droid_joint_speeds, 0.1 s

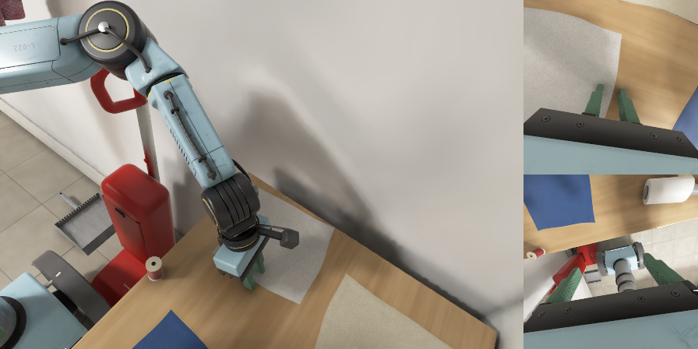R joints 111 7 -88 81 -70 98 -104, 420 27 189, 0 0 -100, 0 -100 0, 110. L joints -63 137 37 76 109 -48 30, 593 395 15, 34 5 -94, 10 -99 -1, 27. Torso joints 232. Camera 674 137 636, -26 58 -77, 81 56 15

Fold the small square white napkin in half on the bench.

[0.00, 0.00, 0.00, 0.00, 0.00, 0.00, 0.00, 0.00, 0.00, -0.01, 0.00, -0.01, 0.00, -0.01, -0.02, 0.86, 0.000]
